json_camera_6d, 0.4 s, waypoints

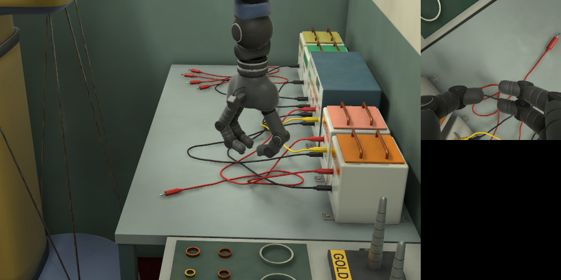R 89 24 1274, 4 88 47, -80 -26 55, 20, tips 0 -22 158, 15 20 160, -15 20 160. Base. Camera 682, 0 -90 -43
{"arm": {"position": [0.089, 0.024, 1.274], "rotation": [-0.602, 0.392, -0.696, -0.798, -0.256, 0.546], "gripper": 0.020, "thumb": [0.000, -0.022, 0.158], "index": [0.015, 0.020, 0.160], "middle": [-0.015, 0.020, 0.160]}, "base": [0.000, 0.000, 0.000]}

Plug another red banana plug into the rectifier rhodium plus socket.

{"arm": {"position": [0.042, 0.025, 1.277], "rotation": [0.042, 0.478, -0.877, -0.999, 0.007, -0.044], "gripper": 0.020, "thumb": [0.000, -0.022, 0.159], "index": [0.015, 0.020, 0.160], "middle": [-0.015, 0.021, 0.160]}, "base": [0.000, 0.000, -0.001]}
